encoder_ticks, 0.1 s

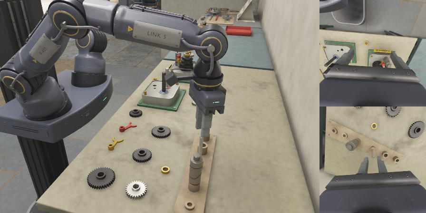R joints -1 51 1 50 -21 80 -24, 631 -238 994, 0 0 -100, -50 87 0, 26. L joints -5 -13 -22 113 -25 74 -11, 283 377 1068, 0 0 -100, 0 100 0, 110. Torso joints 518. Base. Camera 679 -784 1358, -25 84 -49, 96 29 0
2036,2630,2063,2614,1806,2962,1773,26,1991,1904,1800,3333,1765,2894,1927,110,518,0,0,2048

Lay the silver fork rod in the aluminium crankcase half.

2038,2635,2062,2623,1806,2949,1775,26,1991,1904,1800,3333,1765,2894,1927,110,518,0,0,2048
